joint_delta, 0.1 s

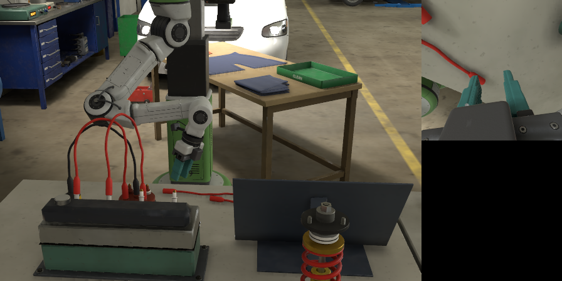R joints 48 57 -120 137 48 -116 37, 617 62 862, 1 -33 -94, 86 -49 18, 36. Torso joints 483. Base. Camera 2138 318 1578, -93 -9 -36, -9 100 -1

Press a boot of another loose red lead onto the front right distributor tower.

R335525544419625502553500
